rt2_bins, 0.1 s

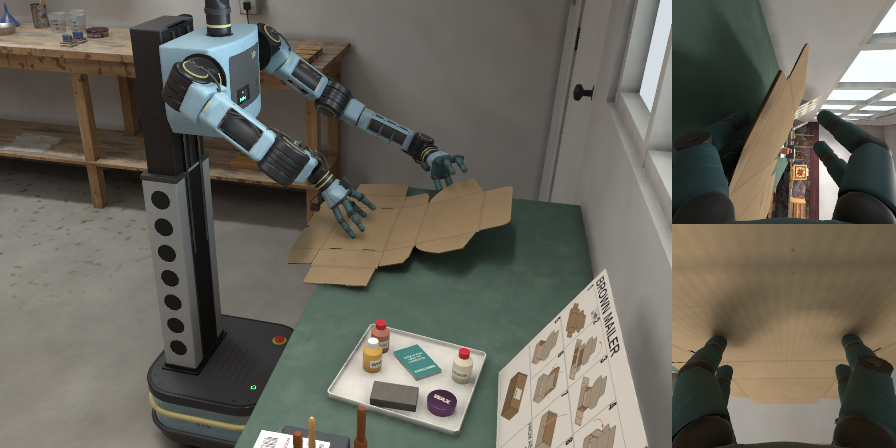R 430 17 791, 72 0 -69, 1 100 1, 112, tips 18 -66 131, 19 66 131, -19 66 131, -19 -66 131. L 666 166 868, 58 -80 -14, 6 -14 99, 66, tips 19 41 131, 19 -42 131, -19 -47 131, -19 41 131. Base. Camera 768 -1582 1619, -22 86 -46, 97 25 1

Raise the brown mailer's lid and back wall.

0 128 128 128 128 128 128 0 128 128 128 128 128 128 128 128 128 128 128 128 124 126 131 138 108 121 111 128 128 128 128 128 128 128 129 129 128 128 128 128 128 128
